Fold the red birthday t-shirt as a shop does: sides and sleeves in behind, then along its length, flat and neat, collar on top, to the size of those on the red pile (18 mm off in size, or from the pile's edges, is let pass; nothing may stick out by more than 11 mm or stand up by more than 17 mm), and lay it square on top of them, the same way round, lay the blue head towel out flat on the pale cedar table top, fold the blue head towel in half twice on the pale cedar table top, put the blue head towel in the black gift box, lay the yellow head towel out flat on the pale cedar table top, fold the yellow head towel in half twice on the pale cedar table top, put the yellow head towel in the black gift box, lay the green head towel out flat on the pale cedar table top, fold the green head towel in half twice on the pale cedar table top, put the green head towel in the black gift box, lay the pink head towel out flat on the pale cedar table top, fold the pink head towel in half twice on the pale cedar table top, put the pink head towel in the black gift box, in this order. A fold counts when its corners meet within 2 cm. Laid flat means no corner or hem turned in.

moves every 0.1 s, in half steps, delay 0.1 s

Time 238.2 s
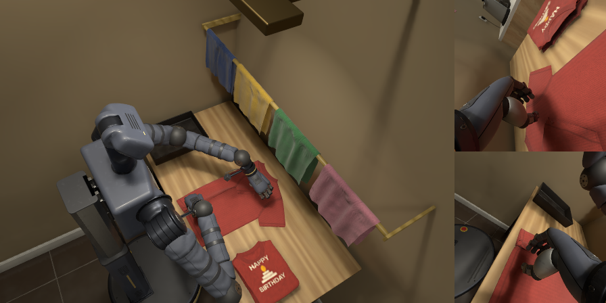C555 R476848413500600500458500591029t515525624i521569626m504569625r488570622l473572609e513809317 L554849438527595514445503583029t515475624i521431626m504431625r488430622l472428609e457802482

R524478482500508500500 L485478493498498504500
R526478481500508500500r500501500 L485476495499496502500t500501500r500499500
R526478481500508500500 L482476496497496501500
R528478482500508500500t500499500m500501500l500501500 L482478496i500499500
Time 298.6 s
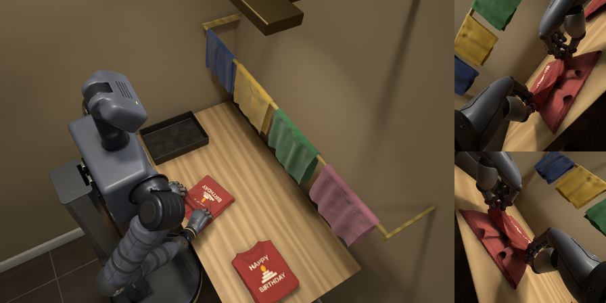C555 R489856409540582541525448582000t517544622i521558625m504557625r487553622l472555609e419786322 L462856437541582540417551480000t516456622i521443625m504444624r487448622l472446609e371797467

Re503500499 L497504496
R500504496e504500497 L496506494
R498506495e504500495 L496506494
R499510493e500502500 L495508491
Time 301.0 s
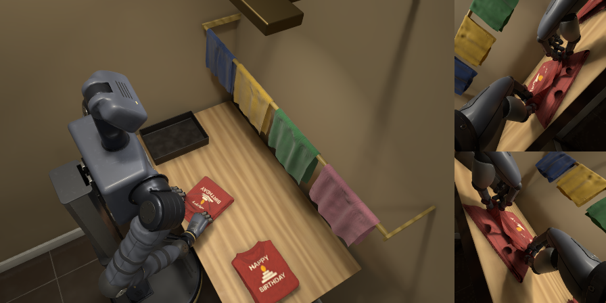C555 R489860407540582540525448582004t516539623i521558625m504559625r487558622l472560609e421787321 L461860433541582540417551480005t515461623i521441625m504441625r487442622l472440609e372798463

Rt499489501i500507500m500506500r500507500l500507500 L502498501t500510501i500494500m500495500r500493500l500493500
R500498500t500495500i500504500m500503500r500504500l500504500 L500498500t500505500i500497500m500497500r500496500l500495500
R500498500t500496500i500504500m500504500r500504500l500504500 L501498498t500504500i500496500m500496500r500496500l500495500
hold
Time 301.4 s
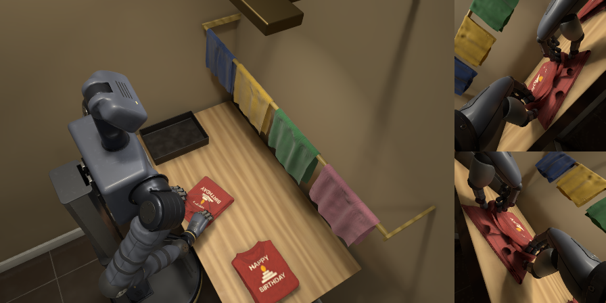C555 R489859407540582541525448582019t515530624i521564625m504564625r487564622l472566609e421787321 L461859433541582540417551480019t515470624i521436625m504436625r487436622l472434609e372798463

hold
R498500499
R497500496 L497500496
R494500493t500499500l500501500 L494500493r500499500
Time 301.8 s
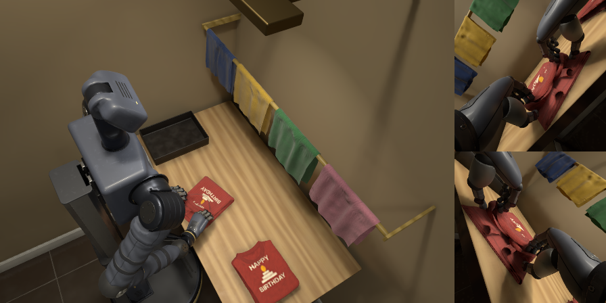C555 R489859407540582541525448582023t515528624i521566625m504566625r487566622l472568609e421787321 L461859432541582540417551480023t515472624i521434625m504434625r487434622l472432609e372798463

R491500491 L490500489
R488500488 L489500486
R485500484 L487500485
R483500483t500499500i500501500m500501500r500501500 L483500483t500501500i500499500m500499500l500499500
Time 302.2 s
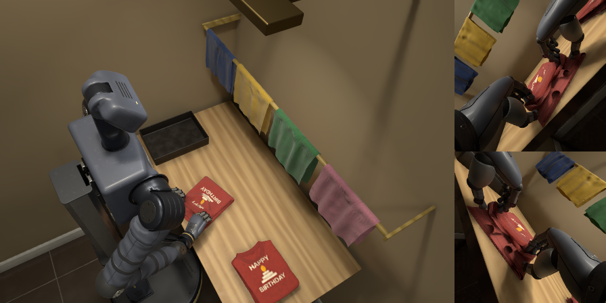C555 R487859404540582540525448582024t515527624i521566625m504566625r487566622l472569609e418785320 L459859429541582540417551480023t515472624i521434625m504434625r487433622l472432609e371798461

R482500483e486486491 L480500482e498500495
R481500480e492486485 L481500480
R482500481e491486487 L484500482
R484500482l500501500e487486494 L484500482r500499500l500499500
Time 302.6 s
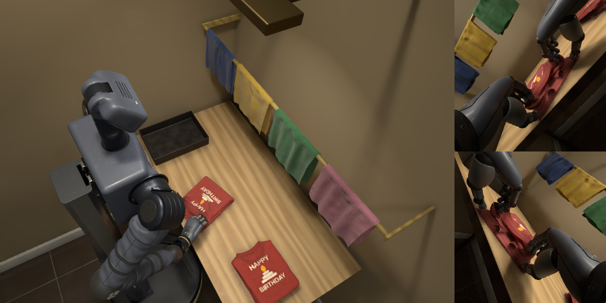C555 R483859400540582540525448582025t515527624i521567625m504567625r487567622l472569609e416783318 L455859426541582540417551480025t515473624i521433625m504433625r487433622l472431609e370798460

R489500486e492490494 L486500487
R491500491e497494492 L491500491
Re501496494 L495500496
R498500499
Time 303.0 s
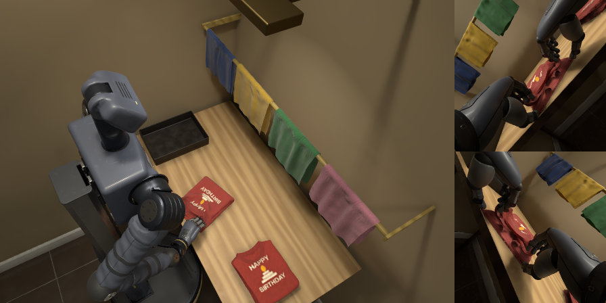C555 R481859398540582541525448581025t515527624i521567625m504567625r487567622l472570609e415781317 L453859423541582540417551480025t515473624i521433625m504433625r487432622l472430609e369798459

hold
hold
hold
hold
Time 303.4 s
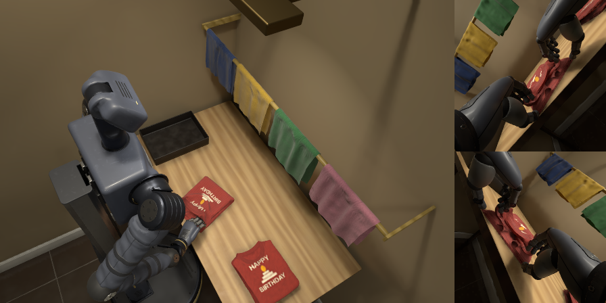C555 R481859398540582540525448582025t515527624i521567625m504567625r487567622l472570609e415780317 L453859423541582540417551480025t515473624i521433625m504433625r487432622l472430609e369798458

R502492501497500501500i500501500 L499492502499500502500r500501500
R502484501496498503500l500499500 L501484503496498503500l500501500
R504474502493496506500t501504499i500499500m500499499 L500476504495496506500t501495499i500502499m500501499
R504468502490494507500t500502500m500499500r500499500l500498500 L502470505493496510500t500499500i500502500m500502500r500501500l500502500
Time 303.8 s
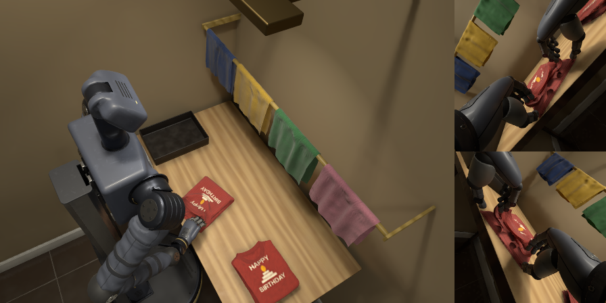C555 R481857398539583539525450583026t515527624i521568625m504567625r487567622l472570609e416780314 L453857423539583539416550478025t515473624i521433625m504433625r487433622l472430609e368797459

R507466503489494510500t500503500i499500500 L503466508490498511500t500496499m500501500r500501500
R510468507488494512500t500506499i499498500m500498500r500498500l500498500 L506468511490500513500t500500501m500502501r500502500l500502500
R515470511488496512500t500499500i500501500m499500500 L508472515489502515500t500498500m500501500
R517476515485498513500t500504499i500497499m500498499r500498500l500498500 L513476519486504516500t501493498i500503499m500502499r500502500l500502500
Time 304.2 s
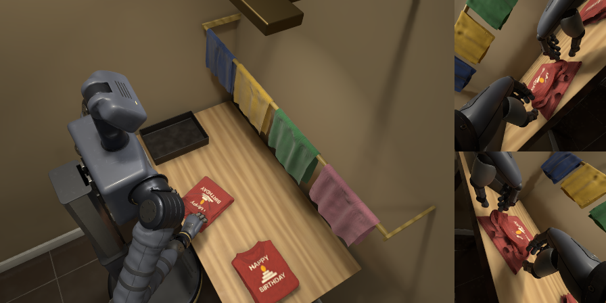C555 R482850399531589533524459588019t515532623i521566625m504565625r487566622l472568609e434779298 L453850425531589533412540474020t515470624i521435625m504435626r487434622l472432609e365795461

R520480518484500515500t500498501i500498500m500498500 L518480522486506516500t500499500i500501500m500501500
R523482522484500515500t500501500i500500501m500499500r500498500l500498500 L525482527486506516500t500495499i500503500m500502500r500502500l501502500
R527484528484500515500t501505499i500498500m500499500 L530482530487506514500t499504501i500498500m500499500
R531484532485500513500t500499500i500499500m500501500r500498500l501498500 L534484531487508514500t500497499i500502499m500501499r500502500l500502500
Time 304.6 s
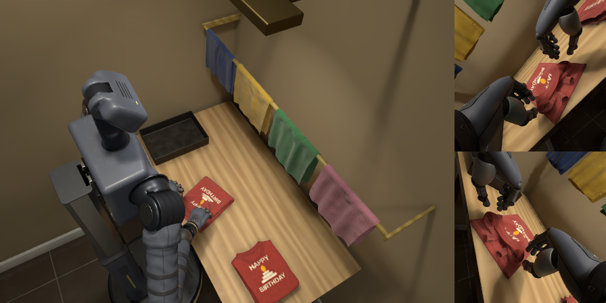C555 R486846403521595523528472592018t515531624i521565625m504564625r487564622l472565609e464781293 L457846430521595522407527474014t515466623i521437625m504437625r487436622l472434609e366794467

R535486538485500513500t500502500m500499500 L539488534486508516500t500502501i500502500m500502500l500501500e535500543
R538490542484500515500t499499501i500499500m500498500r500498500 L542490537486506516500t500498500i500501500m500501500r500502500l500501500e541500545
R539492540487500514500i501500500m500499500l500499500 L541492535488506512500t500501501i500499501m500501501l500501500e540500538
R532494535490500511500t501506499i500497500m500499500 L537494530490506511500t500499500i500499500
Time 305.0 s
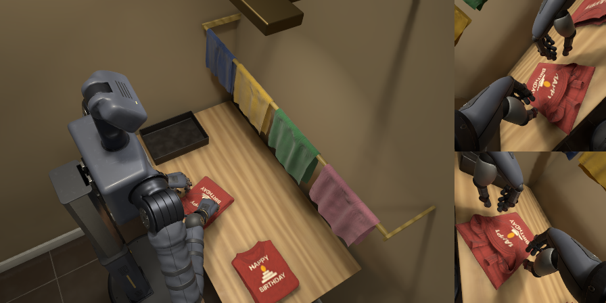C555 R495844411511599511530487594015t515533624i521563625m504563625r487562622l473564609e485786304 L466844438511599511403513477014t515466624i521438625m504438625r487439622l472436609e374794478

R523496526492500507500t501500500i500501500m500501500 L527496523493504510500t500495499i500503500m500502500
R515498520495498506500t501505499i500498500m500498500 L518498517495502506500t500499500i500499500m500501500
R508498511t499497501 L509500509t500494498i500503499m500502499
Rt500502500m500499500 Lt500503501i500501501m500501500
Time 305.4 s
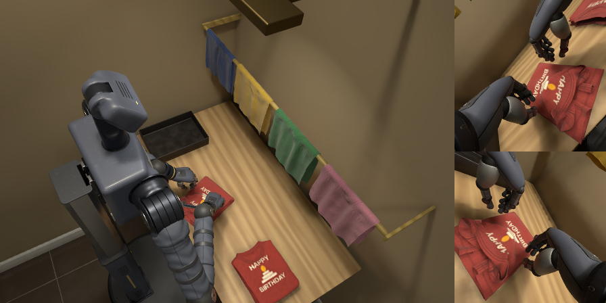C555 R498843416506600506530492595011t516536623i521562625m504562625r487561622l473563609e490788309 L470844441506600507403507479010t515464623i521438625m504439625r487439622l472437609e378794481

Rt500509497i500495498m500498499 Lt500498500i500502500
Rt500498500i500499500m500499500 Lt501493498i500504499m500502499
R502500501m500500501 Lt500503501i501500500m500499500
R502502505 L504504502i500499500m500499500
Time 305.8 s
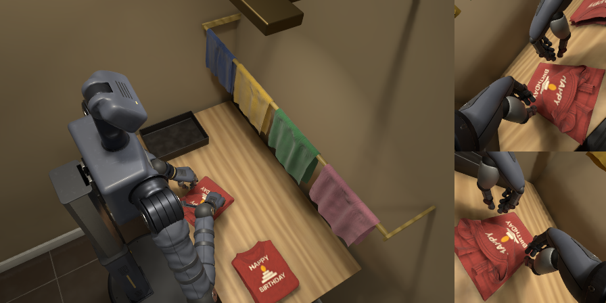C555 R498843416506600507530492595009t515536623i521560625m504560625r487561622l473563609e491788309 L471844441506600507403507479003t516460623i521442624m504441624r487439622l472437609e379794481

R501506512497498501500 L507508503497500501500i500498501
R501510516496496503500t500499501 L513512506496500503500
R501512521496494503500 L514516509496500503500
R502516523496492503500 L514520509496500503500
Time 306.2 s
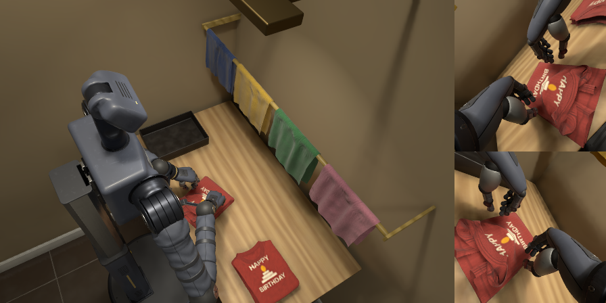C555 R498845419505600505528494596012t515533624i521560625m504561626r487561622l473563609e493790313 L473846442505600505402505479012t515467625i521440625m504439625r487439622l472437609e381794482

R501518521496490505500 L513522506496500505500
R499518517496490505500 L509522504496500505500
R497518512496490505500 L506522501494500504500
R497520505496490505500 L503522499
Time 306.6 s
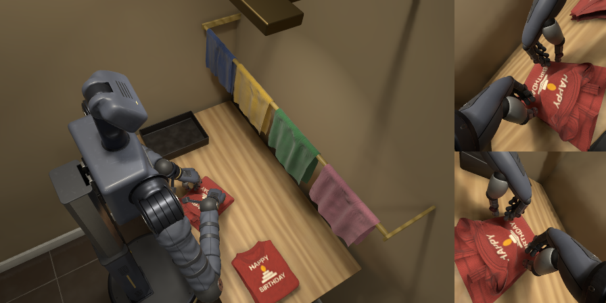C555 R498849422502600502522498598012t515533625i521560625m504561626r487561622l473563609e496790317 L475850443502600502402502479012t515467625i521440625m504439625r487439622l472437609e382794482

R496520498496494503500 L499522497496500503500
R493518492 L491520491
R485518484 L487516485
R484512482 L484512482
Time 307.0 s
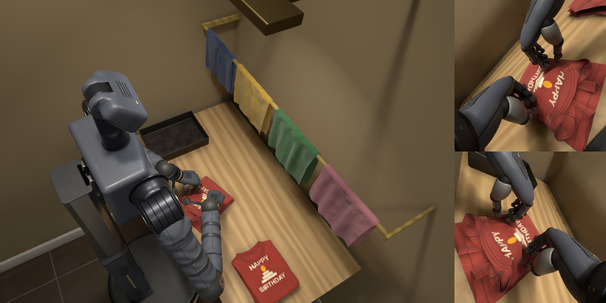C555 R497853421500600500518500598012t515533625i521560625m504561626r487561622l473563609e497791319 L474855442500600500402500479012t515467625i521440625m504439625r487439622l472437609e383795481

R484506482 L484506482
R482504481 L483502483e493500497
R481502480 L484500482
R481502480 L482502481
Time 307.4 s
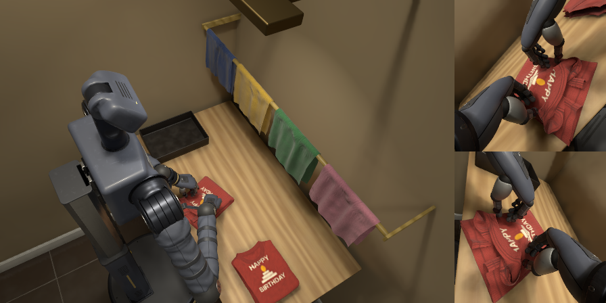C555 R493855417500600500518500598012t515533625i521560625m504561626r487561622l473563609e494790315 L470856438500600500402500479012t515467625i521440625m504439625r487439622l472437609e381795479

R481502480 L481502480
R481504480 L481502480
R481504480 L483502479
R482506481 L483502479
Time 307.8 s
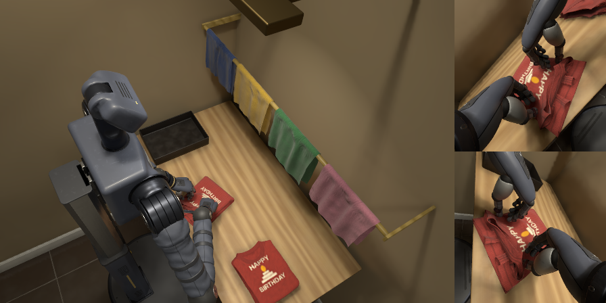C555 R489855413500600500518500598012t515533625i521560625m504561626r487561622l473563609e492789311 L466857434500600500402500479012t515467625i521440625m504439625r487439622l472437609e378796477

R482506481 L482502481
R482506481 L481504480
R482504481 L481504480
R483504479 L482504481
